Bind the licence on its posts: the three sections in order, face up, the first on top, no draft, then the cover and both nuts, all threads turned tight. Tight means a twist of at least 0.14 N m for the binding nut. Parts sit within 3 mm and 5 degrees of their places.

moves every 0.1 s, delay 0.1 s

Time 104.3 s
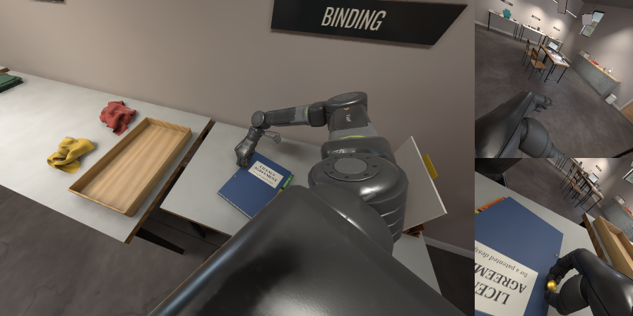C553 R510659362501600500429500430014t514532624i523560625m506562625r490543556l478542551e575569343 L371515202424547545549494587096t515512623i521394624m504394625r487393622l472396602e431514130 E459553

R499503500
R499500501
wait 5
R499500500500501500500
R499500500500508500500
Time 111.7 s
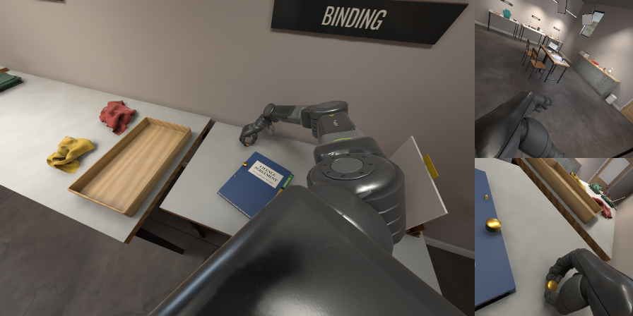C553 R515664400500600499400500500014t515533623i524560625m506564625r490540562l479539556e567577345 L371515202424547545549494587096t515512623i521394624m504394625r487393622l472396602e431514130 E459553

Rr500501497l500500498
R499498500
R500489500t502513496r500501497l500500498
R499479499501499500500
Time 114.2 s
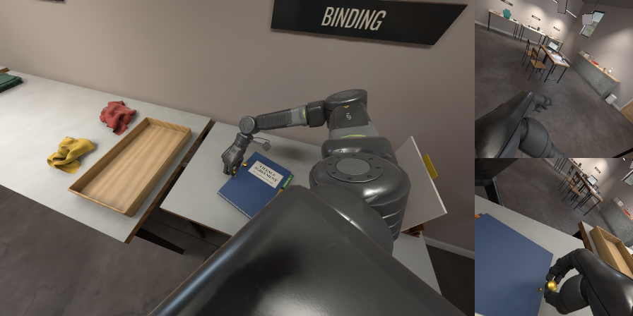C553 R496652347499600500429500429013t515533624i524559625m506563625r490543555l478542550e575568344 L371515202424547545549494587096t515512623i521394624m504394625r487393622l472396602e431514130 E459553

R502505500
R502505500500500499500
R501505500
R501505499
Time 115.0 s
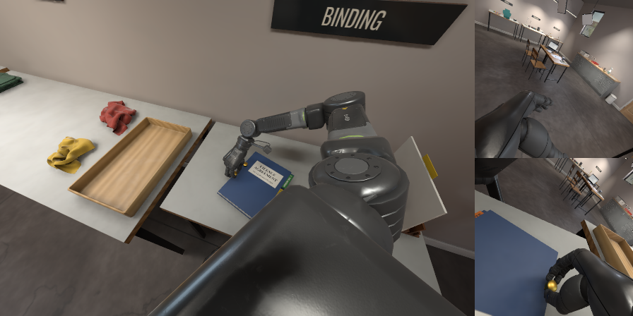C553 R498656347500600500429500429013t515533624i524559625m506563625r490543555l478542550e575569344 L371515202424547545549494587096t515512623i521394624m504394625r487393622l472396602e431514130 E459553

R500504501
R499504501
R499504500
R499503500
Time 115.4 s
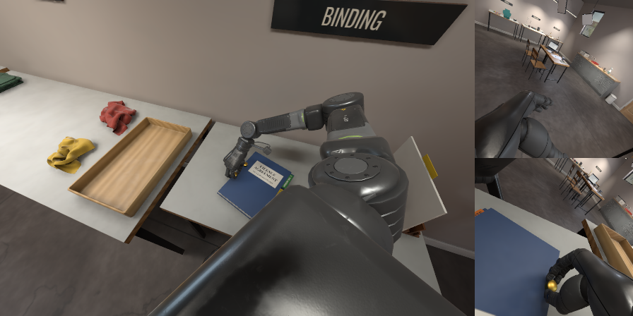C553 R498658347500600500429500430013t515533624i524559625m506563625r490543555l478542550e574570344 L371515202424547545549494587096t515512623i521394624m504394625r487393622l472396602e431514130 E459553

R499503501
R499504501t500513496m501493497
R499504500
R499499501
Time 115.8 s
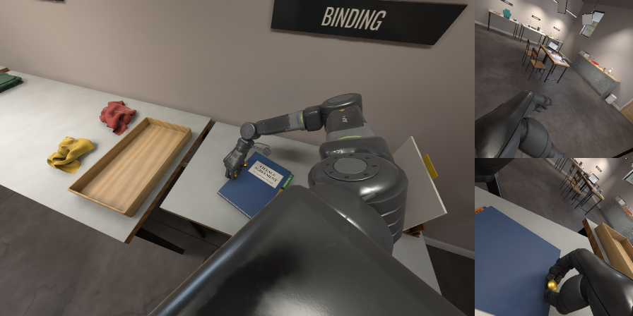C553 R498659347500600500429500430013t515533624i524559625m506563625r490543555l478542550e574571344 L371515202424547545549494587096t515512623i521394624m504394625r487393622l472396602e431514130 E459553

R500499501
hold
hold
hold
hold
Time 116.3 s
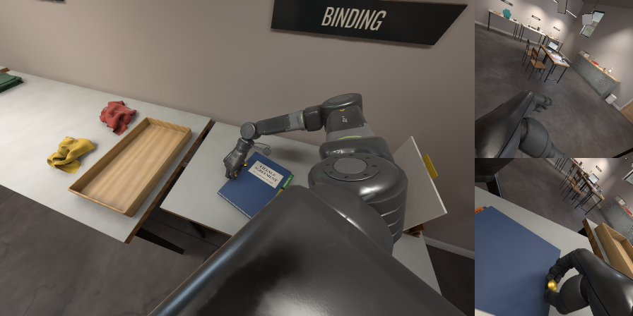C553 R498659347500600500429500430013t515533624i524559625m507563625r490543555l478542550e574571344 L371515202424547545549494587096t515512623i521394624m504394625r487393622l472396602e431514130 E459553

hold
Lt511493502i500495498m500498500
Lt543468499i502485493m500490498r500495498l499499499
Lt559437483i504470481m500476494r498486495l496494496
Lt546414463i505471479m500461483r496472485l492487489
Lt503412452i504475478m500465480r496470480l490485487
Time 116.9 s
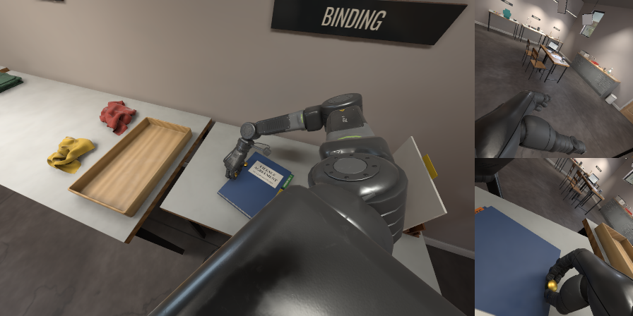C553 R498659347500600500429500430013t515533624i524559625m507563625r490543555l478542550e574571344 L371515202424547545549494587081t567471618i524373613m504377622r486384618l470394601e431514130 E459553

Lt484443466m501482487r497479484l492487487
Li501494493m501492492r498488489l495492492
Lt489492497m500496496
Lt493496499i500500499l499497496
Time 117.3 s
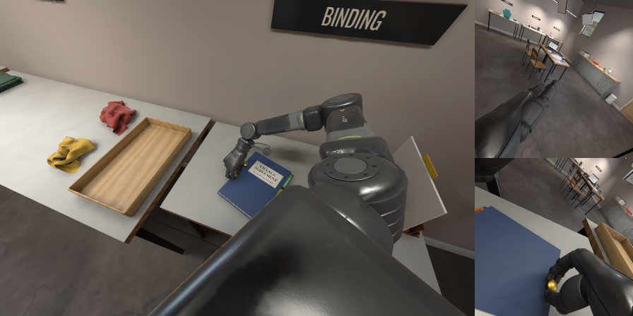C553 R498659347500600500429500430013t515533624i524559625m507563625r490543555l478542550e574571344 L371515202424547545548494587032t561400576i526357598m505349605r483356599l461380590e431514130 E459553

R499500500500506500500 L500504502502499497500i500500499l499498497
R499500500500514500500 L501509503506498492500t497498499i500500499l499498497
R500500500500523500500 L499521504510496486500e501496502
R500500500500528500500 L495533504514495481500t501500499i501496495l500499499e501498501
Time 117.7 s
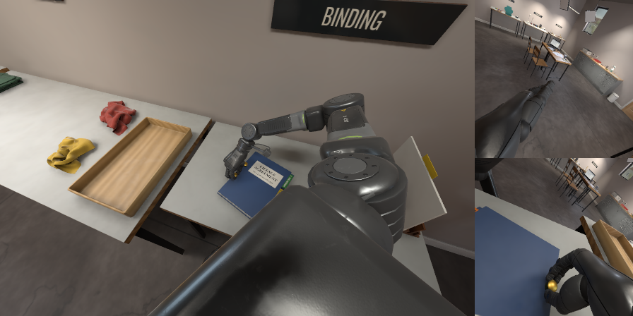C553 R498659347500600500421500438013t514533624i524559625m507564625r490543555l478542550e577570343 L372518203427550546546487588028t556396575i526361602m504347602r482355598l460378586e431513130 E459553

R500500500500531500500 L492546503515494477500t499500500e494506499
R499500500500532500500t503512496m499491496 L491553503516493476500t501500500
R499500500500530500500 L492553503513493477500t499500500
R500500500500527500500 L494549504511494480500t500500499i500497496
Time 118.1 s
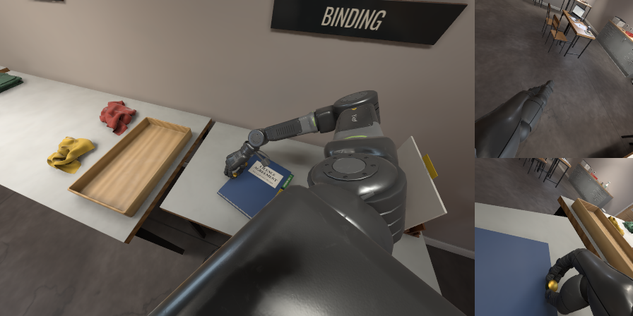C553 R498659346501600500403500475013t514533624i524559625m507564625r490543555l478542550e582566340 L370536204439560552530457585028t556396575i527360601m504347602r482355598l460377585e426517130 E459553

R500500500500522500500 L496547505509494481500t499500500
R500499501500513500500 L498551507509493480500
L500555510509493479500t501500500
L503556512508493478500
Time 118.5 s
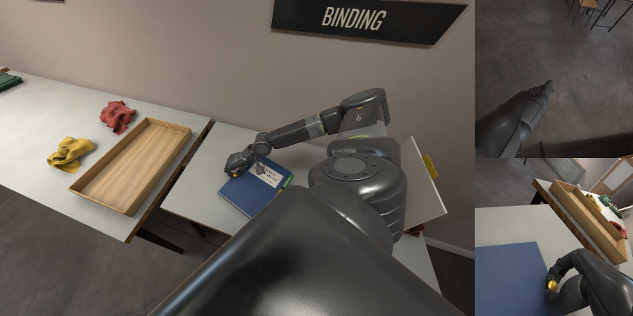C553 R498659346500600500400500500013t514533624i524559625m506564625r490543555l478542550e584565339 L369556206452567556509440580028t555396574i526360601m504347602r482355598l460377585e421523130 E459553

L506556514506492478500
L510555516505492478500
Rt503512497 L514553518503492479500
L517551520502492479500
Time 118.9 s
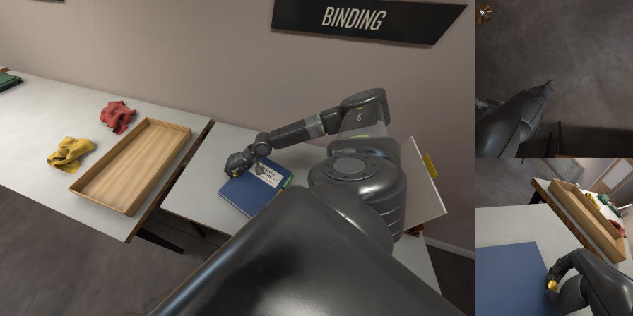C553 R498659346500600500400500500013t515533624i524559625m506564625r490543555l478542550e584565339 L373579211466574558482434573028t556396574i526360601m504347602r482355598l460377585e412527133 E459553

L520549522501493480500
L524548524501493480500
L527546525499492481500
L529543527498492481500
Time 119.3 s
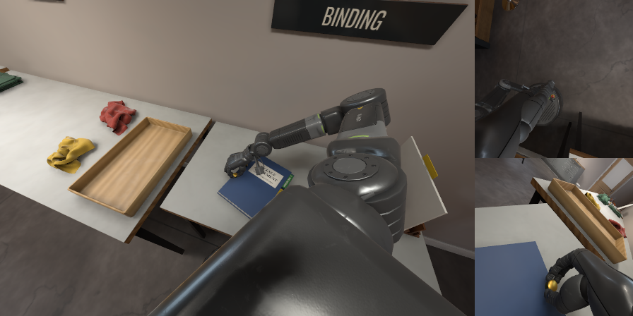C553 R498659346500600500400500500013t515533624i524559625m506564625r490543555l478542550e584565339 L382599220482580557458441569028t556396574i526360601m504347602r482355598l460377585e400536140 E459553

L531541529497492482500
L534537530496492483500
L535535530495492484500
L537532531495492484500
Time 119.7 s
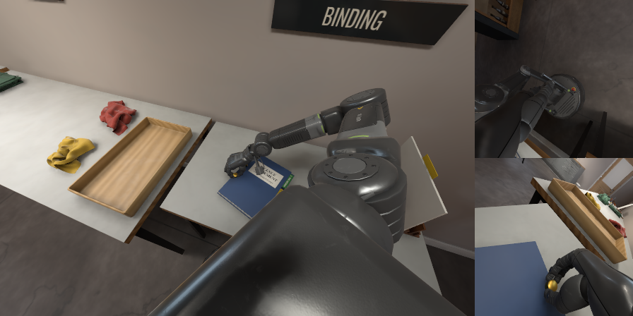C553 R498659346501600500400501500013t515533624i524559625m506564625r490543555l478542550e584565339 L397617232497586551435460565028t556396574i526360601m504347602r482355598l460377585e388554152 E459553

L538531531495492485500
L541529532494491485500e489546538
L542528533493491486500
L542525534493491487500
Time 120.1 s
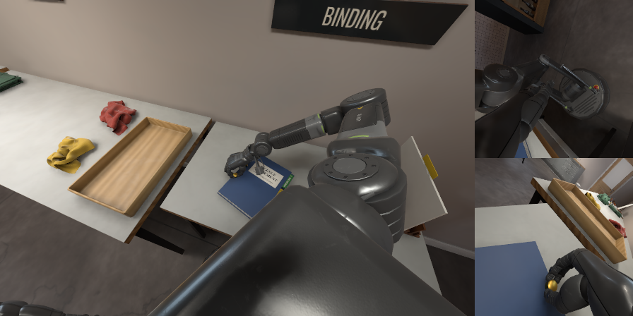C553 R498659346501600500400501500013t516533624i524559625m506564625r490543555l478542550e584565339 L411628243508589545423477560028t556396574i526360601m504347602r482355598l460377585e383573166 E459553

L543524534493491487500
L543522533492490487500
L544521533492490488500
L545520533492489489500
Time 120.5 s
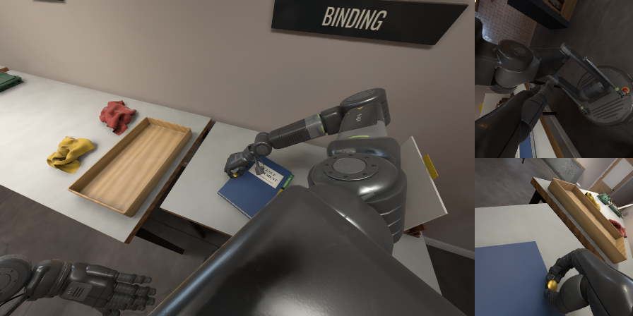C553 R498659346501600500400501500013t516533624i524559625m506564625r490543555l478542550e584565339 L428637256519591537414497550028t556396574i526360601m504347602r482355598l460377585e385589181 E459553

L546519533492489489500
L546518533492488489500
L545516534492487490500
L546516533491487491500
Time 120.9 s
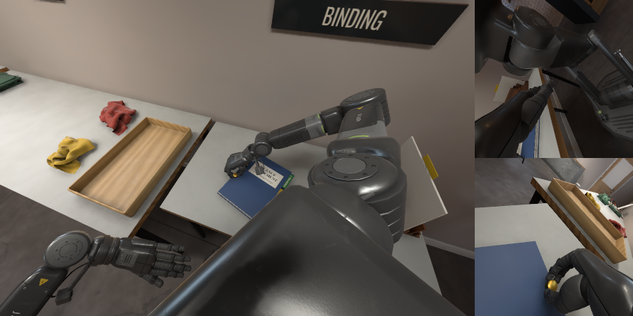C553 R498659346501600500400501500013t516533624i524560625m506564625r490543555l478542550e584565339 L446645268527592530408515536028t556396574i526360601m504347602r482355598l460377585e391602195 E459553

L547515533491487491500e521523532
L547515533492486492500e522521530
L546515533492485492500e525520527
L546515532492484492500
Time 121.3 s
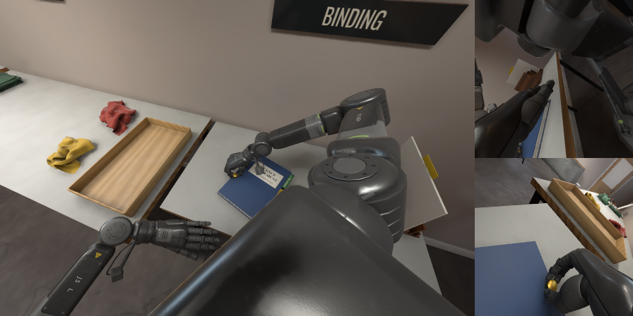C553 R498659346500600500400500500013t516533624i524560625m506564625r490543555l478542550e584565339 L465651282533592524406530515028t556396574i526360601m504347602r482355598l460377585e400611208 E459553

L546515532492483493500
L546515532492482494500
L546515531492482495500
L544516529493481496500
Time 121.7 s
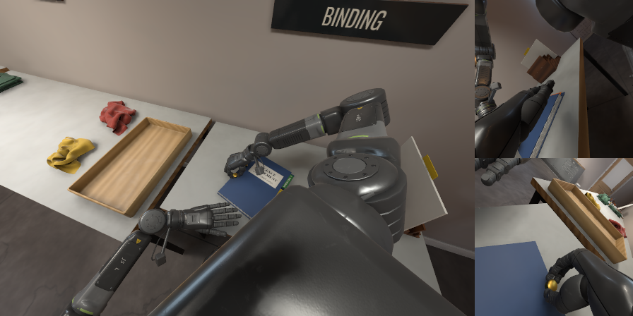C553 R498659346500600500400500500013t516533624i524560625m506564625r490543555l478542550e584565339 L484658294536591520408539490028t556396574i526360601m504347602r482355598l460377585e413619217 E459553

L540516527494481497500
L534516523495482498500
L527516518495483498500
L521517514496484499500
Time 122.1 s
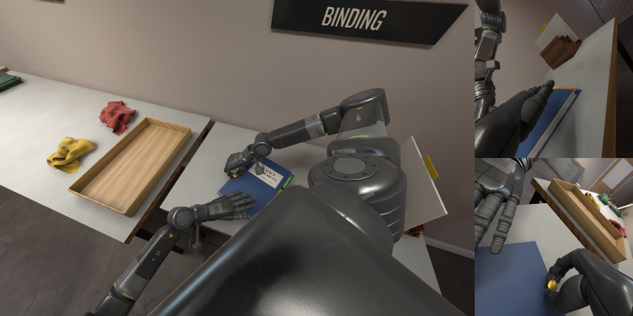C553 R498659346500600500400500500013t516533624i524560625m506564625r490543555l478542550e584565339 L499664304535592520416540464028t556396574i526360601m504347602r482355598l460377585e425624221 E459553

L516518510497486500500
L510517506498488501500
L505515503498491501500
L501512501
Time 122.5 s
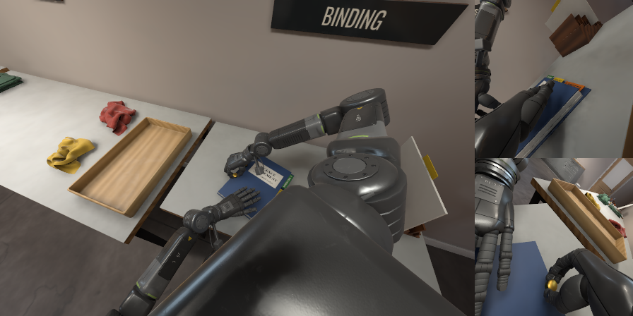C553 R498659346500600500400500500013t516533624i524560625m506564625r490543555l478542550e584565339 L505671308531593522424538448028t556396574i526360601m504347602r482355598l460377585e433627220 E459553

L500511500
Rt500512496m500492497 L499510500
L499509500
L499508500
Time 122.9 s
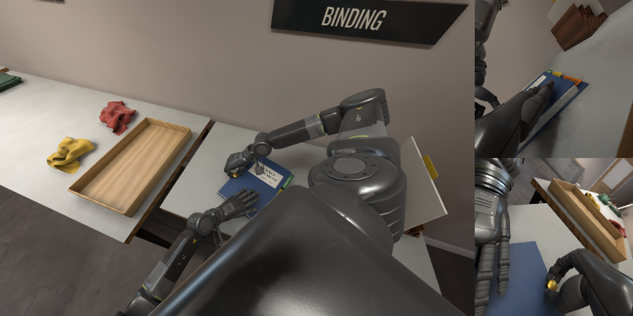C553 R498659346500600500400500500013t516533624i524560625m506564625r490543555l478542550e584565339 L505676309530593522425538446029t556396574i527358599m504347602r482355598l460377585e435627220 E459553

L499508499i500498497m500499499
Lm500499499
L499505499
Li500503503m500501501r500501501
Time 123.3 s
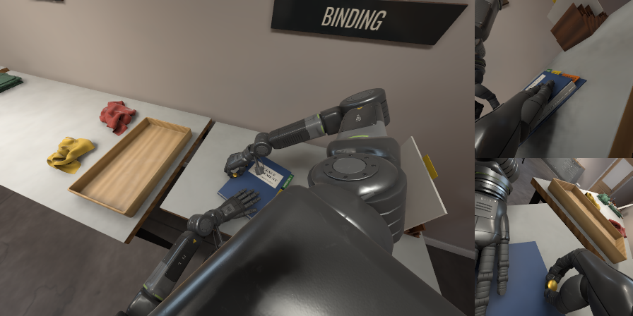C553 R498659346500600500400500500013t516533624i524560625m506564625r490543555l478542550e584565339 L505677309532592523425539446031t556396574i527356596m504344600r482354596l460377585e435627220 E459553

Li500501499m501502502
Li500504502m501502501
L499506499i500501498r501502502
L499508499i500503500m500503503
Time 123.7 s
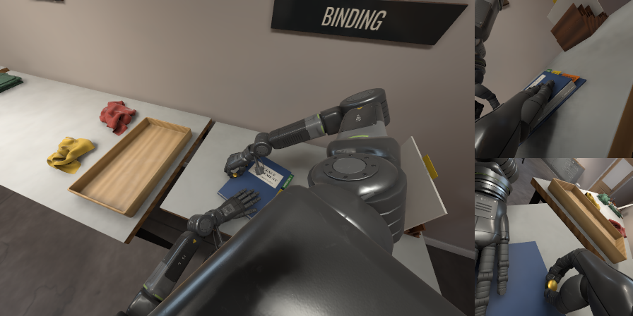C553 R498659346500600500400500500013t516534624i524560625m506564625r490543555l478542550e584565339 L505677309532592523426539446031t556396574i527355596m504345599r482354596l460377585e435627220 E459553

L499511498i500499497m500503502
L498512498498500502500i500501501m500503503r500503504
L498514498t499500501i500502503m500502503
L498515498m500504506l500501500
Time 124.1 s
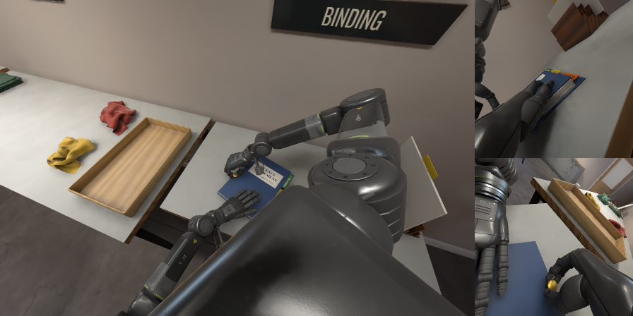C553 R498659346500600500400500500013t516534624i524560625m507564625r490543555l478542550e584565339 L506678309532591525426541446031t556395573i527354592m505344597r483352594l460376584e436628220 E459553

L498516498i500503505r500505506
L498517498t499501503l500502502
L497517497i500504506m499506507r500506507
L497518497t499502504r500507507l499501501
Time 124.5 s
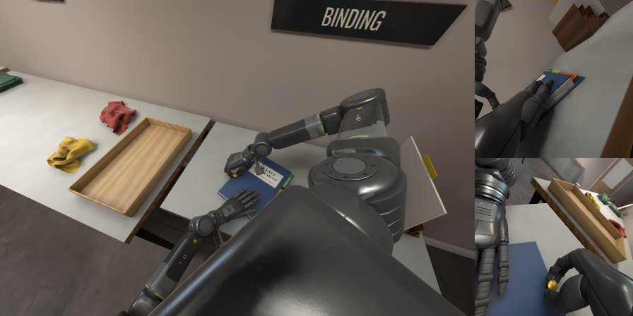C553 R498659346500600500400500500013t516534624i524560625m506564625r490543555l478542550e584565339 L506679310534590526427543447031t556395572i527354592m505343598r482352594l460376583e436628220 E459553

Lt500503504m499507508r500507508l500502502
Lt500503505i500505506r500508509l500502503
Lt500503505i499506508r500507508
Lt499503506i499507508m499507508r500508509l500502503
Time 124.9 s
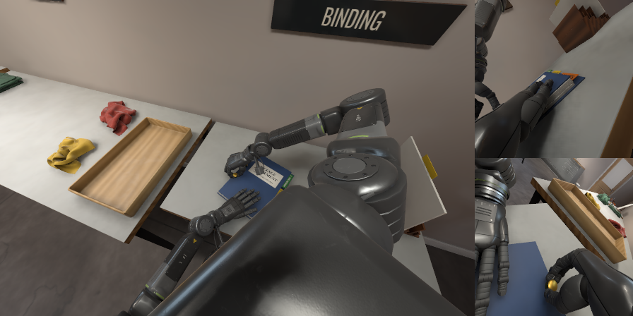C553 R498659346500600500400500500013t515534624i524560625m507564625r490543555l478542550e584565339 L506679310535590526427543447031t555395572i527355594m505344599r482353595l460376584e436628220 E459553

Li499505506m499507509r500509509l500503504
R501500501t501507498i499495499m500494498 L496520497t500503505i499506507m499508509r500509509
R505501505t500502500i500499500m500499500 Lt500503505m500509510r500509509
R508502512t500499500i500501500m500501500 Li500506507m500508509l500503503
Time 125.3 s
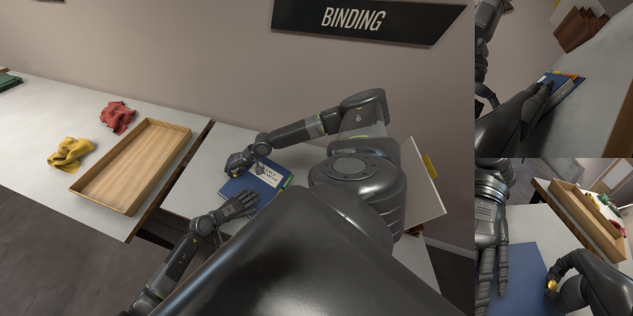C553 R498659347500600500400500500014t516534624i525561626m507565625r490543555l478542550e584565339 L506678310535590527427544447030t555396574i527355595m504345600r482355596l460377585e437628220 E459553

R508502522t500498500i500501499 L496521496i500506507m500509509r500509509l500504504
R502502525t500497500i499499499m500500499 Li500507507r500509509
R487501512t500496500i497494498m500502500 Lr500509510l500502502
R477501492t500496500i498495498m500503500 Li500507507m500509509
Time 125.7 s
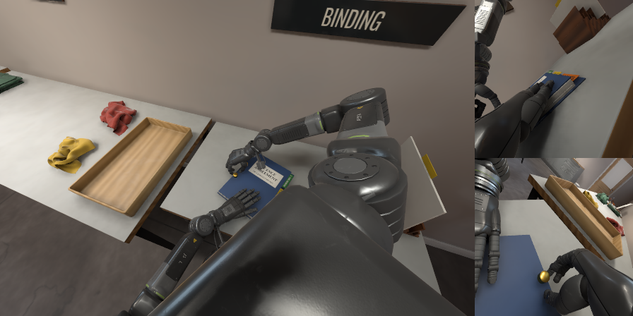C553 R498659353501600500400501500019t516531624i525565626m507566625r490543555l478542550e582566340 L506678310536590527427545448030t556396575i527356596m504346601r482355597l460378586e436628220 E459553

R480499475t500496500i499501499m500501500r500500501l500500501 Ll501501501
R495499469i500503500r500498504l501497503 Li499507508
R514499469i500503500 Lm499509509r500508508
R522499480t509508499r500499504l501498502 Ll500501501
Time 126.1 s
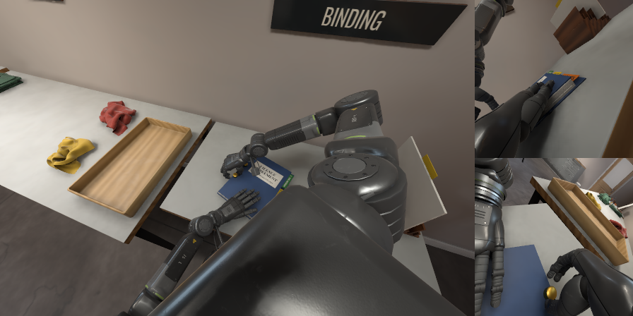C553 R496659342501600500400501499028t514524624i524566625m507568625r490541559l479539553e583567340 L506678310536589527428545448030t556396575i527356596m504346601r482355598l460378586e436628220 E459553

R520500502t503503500i500501500r500499502l500500502 Lm499509510
R510500517t500501500r500498503l500501504
R502500525t499499500r500498503 Lm500509510r501508508
R500500531t499499500r500500502
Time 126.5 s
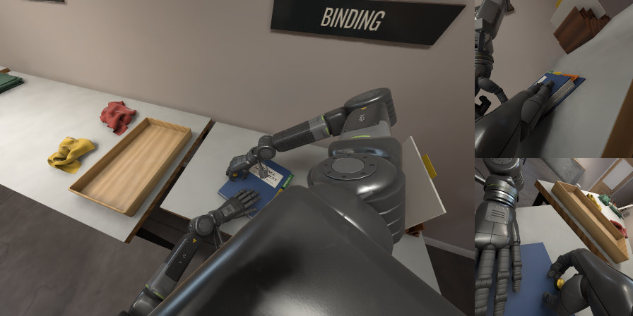C553 R501659345500600500400500499029t516527624i524567625m508575627r490539562l478539556e586564339 L506678311536589527428545447030t555396575i526356596m504346601r482355597l460378586e437628221 E459553

R499501531m498490498r500500502l500500502 Li500507508m500508509
R495501526m498490498r500501501 Lr501509509l500501501
R484501509i497492499m499497499r500501501 Li500507507m500507508
R475500489m500501500r500501501 Li500506506m500509509
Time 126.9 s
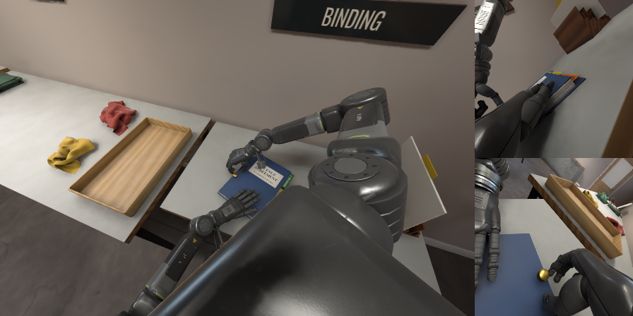C553 R498659353500600500400500500025t515526624i524568625m506565625r490540564l478539558e582566340 L506678310536589527428545447030t555396575i527356597m504346602r482355597l460378585e436628220 E459553

R480499474i500499500r500500502
R495499469l501500501 Li500508508
R514500471 Lm499508508l501500500
R523499481t508509499 Lm499509509
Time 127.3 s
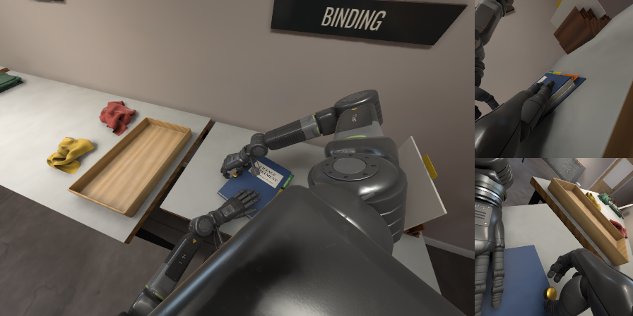C553 R497659342500600500400500500027t514525624i524567625m506567625r491540566l479539559e583567340 L506678310536589527428545447030t556396575i527356597m504346602r483355597l460377585e437628220 E459553

R521500502t502504500 Lt500502503m499510509
R510500516t500501500 Ll500500501
R502501525e496495504 Lt500502503
R500501531e494497505 Lm500510510
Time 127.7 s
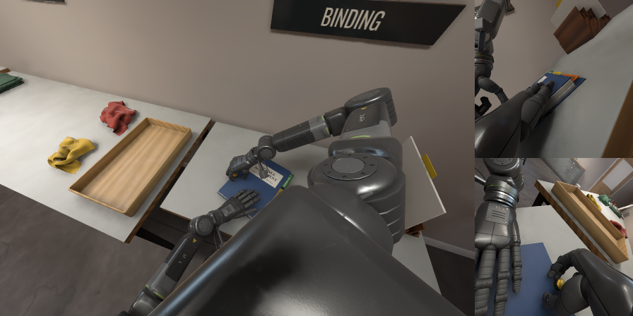C553 R501659347500600500400500499029t515527624i524567625m507575627r491540566l479539559e586564339 L506678311536589527428545447030t555396575i527356596m504347601r482355597l461377585e437628221 E459553

R499501532m498491498e493499505 Li499508508l500501501
R499501528m499491498e494501504 Ll500502502
R499500518i497492499m500497500 Lm499511511
Rm500501500 Ll499501500
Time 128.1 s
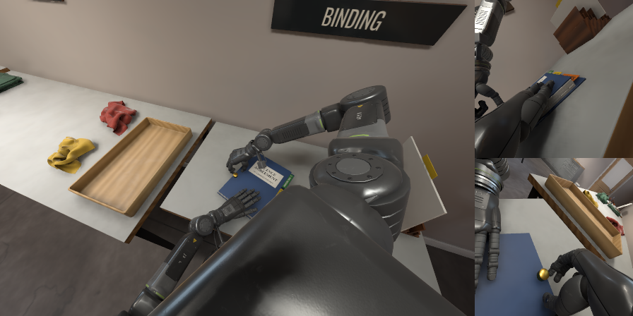C553 R500659354500600500400500500025t515527624i524568625m506565625r491540566l479539559e583564340 L506678310536589527428545447030t556396575i527356596m505347601r483355597l461378586e436628220 E459553

Ri500499500 Ll499499499
Lm499511511r500508508l499500499
Ri501501500 Ll499500499
Ri500501500 Ll500501500
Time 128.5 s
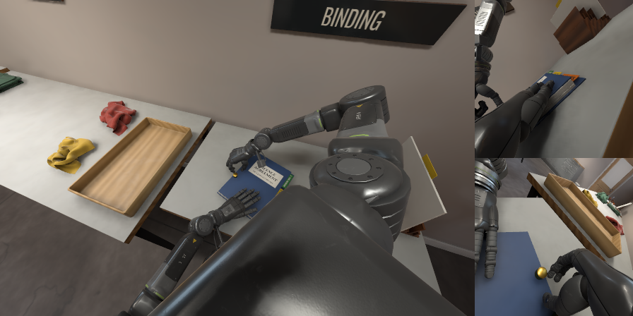C553 R500659354500600500400500500025t515527624i524566625m506568625r491540566l479539559e583564340 L506678310536589527428545447030t555396575i527356596m504346601r482355597l460377585e436628220 E459553

hold
R499501502
hold
Lt500501503i499508509
hold
